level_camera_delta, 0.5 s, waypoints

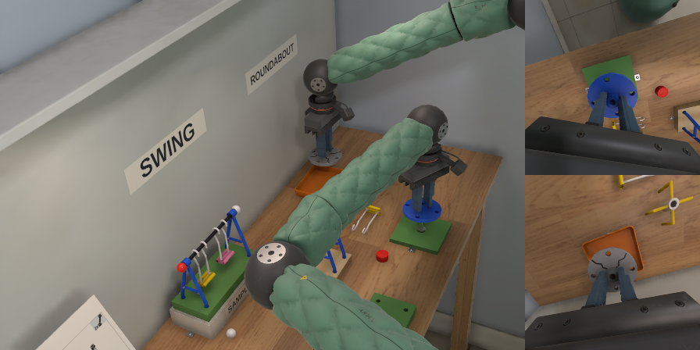R 78 861 1375, 0 100 0, -57 0 -82, 20. L 284 886 1144, 0 100 -1, -86 0 -52, 22. Base. Camera 980, -6 56 83, 99 10 0

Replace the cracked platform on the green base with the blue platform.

R500500500500500500492 L500513500500500500491 B500500500
